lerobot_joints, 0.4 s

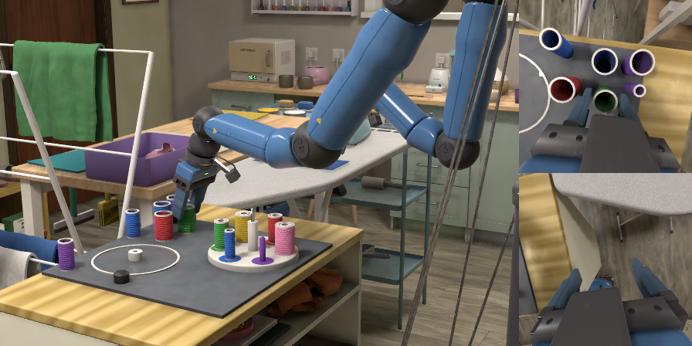R joints 17 2 123 6 -105 -14, 474 -312 143, 35 -1 -94, -1 -100 0, 94. L joints -17 31 66 -4 -77 12, 671 54 62, 34 -3 -94, -9 -100 0, 50. Torso joints 782. Base. Camera -383 1543 604, 48 -84 -24, -87 -50 -1
{"right_j1.pos": 16.8, "right_j2.pos": 1.7, "right_j3.pos": 122.7, "right_j4.pos": 5.6, "right_j5.pos": -104.8, "right_j6.pos": -13.8, "right_grip.pos": 100, "left_j1.pos": -16.7, "left_j2.pos": 30.7, "left_j3.pos": 65.8, "left_j4.pos": -4.1, "left_j5.pos": -76.7, "left_j6.pos": 12.1, "left_grip.pos": 53, "t1.pos": 781.6, "forward.pos": 0.0, "left.pos": 0.0, "turn_left.pos": 0.0}

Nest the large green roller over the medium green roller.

{"right_j1.pos": 16.8, "right_j2.pos": 1.7, "right_j3.pos": 122.6, "right_j4.pos": 5.6, "right_j5.pos": -104.7, "right_j6.pos": -13.8, "right_grip.pos": 100, "left_j1.pos": -16.8, "left_j2.pos": 30.6, "left_j3.pos": 65.6, "left_j4.pos": -4.1, "left_j5.pos": -76.5, "left_j6.pos": 12.1, "left_grip.pos": 40, "t1.pos": 781.6, "forward.pos": -0.1, "left.pos": -0.1, "turn_left.pos": 0.0}
